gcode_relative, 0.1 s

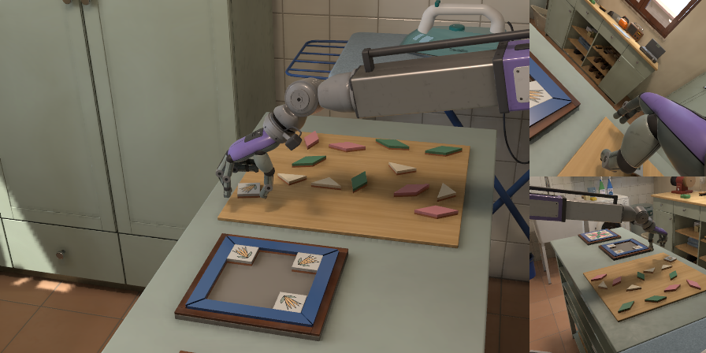R 855 61 62, 6 2 -100, 96 27 6, 55, tips 15 12 122, 24 83 123, 6 83 123, -9 32 79, -18 32 70. Base. Camera 286 1260 814, 35 -80 -48, -92 -38 -4

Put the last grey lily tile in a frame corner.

G91 G1 X6.7 Y-17.9 Z-4.2 A-0.4 B0.7 C1.3 S55.5
